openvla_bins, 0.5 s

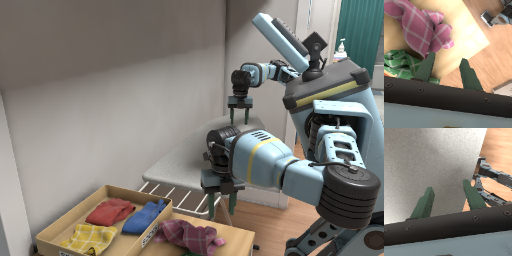R 223 -29 1475, 0 95 32, 100 1 -4, 55. L 81 229 859, -1 94 33, 98 -6 19, 47. Base. Camera 1466, -1 -95 -33

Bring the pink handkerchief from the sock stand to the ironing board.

128 128 128 128 128 128 127 131 135 129 129 62 105 116 128 128 128
